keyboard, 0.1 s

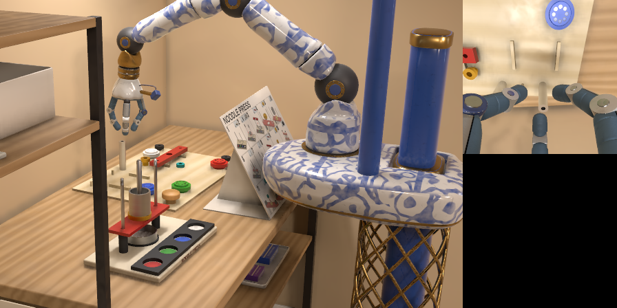R -288 544 1873, -8 100 4, -80 -4 -60, 33, tips 0 -25 147, 21 12 147, -21 12 146. Base. Camera 725, 1 31 95, 100 -3 0

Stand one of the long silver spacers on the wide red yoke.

> a5 f8 w21
